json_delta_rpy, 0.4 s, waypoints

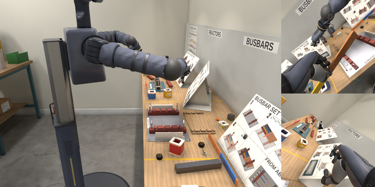R 647 -44 1068, 38 18 -91, 50 78 37, 29, tips 16 17 107, 16 77 107, 6 44 74, -10 41 66, -21 39 59. L 425 49 1118, 0 0 -100, -87 49 0, 1, tips 15 -39 124, 22 -56 125, 3 -53 126, -12 -50 121, -27 -50 109. Base. Camera -93 -1138 1464, 35 87 -36, 93 -37 -1

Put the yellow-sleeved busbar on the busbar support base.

{"right": {"position": {"x": -0.1, "y": 2.2, "z": 0.8}, "rotation": {"roll": 0.3, "pitch": -0.4, "yaw": -0.2}, "grip": 0.31, "thumb": {"thumb_x": 0.0, "thumb_y": 0.1, "thumb_z": -0.1}, "index": {"index_x": -0.5, "index_y": 0.0, "index_z": 0.8}, "middle": {"middle_x": 0.0, "middle_y": -0.1, "middle_z": -0.7}, "ring": {"ring_x": 0.0, "ring_y": -0.1, "ring_z": -0.8}, "little": {"little_x": -0.6, "little_y": 0.3, "little_z": -0.8}}, "left": {"position": {"x": -0.4, "y": 0.9, "z": 1.8}, "rotation": {"roll": 0.0, "pitch": 0.0, "yaw": 0.4}, "grip": 0.00, "thumb": {"thumb_x": -1.6, "thumb_y": -19.3, "thumb_z": -8.1}, "index": {"index_x": -1.9, "index_y": 9.5, "index_z": -3.6}, "middle": {"middle_x": 1.3, "middle_y": 7.5, "middle_z": -4.3}, "ring": {"ring_x": 0.3, "ring_y": 3.5, "ring_z": -0.6}, "little": {"little_x": 0.1, "little_y": 0.0, "little_z": 0.0}}, "base": {"forward": 0.0, "left": 0.0, "turn_left": -4.9}}
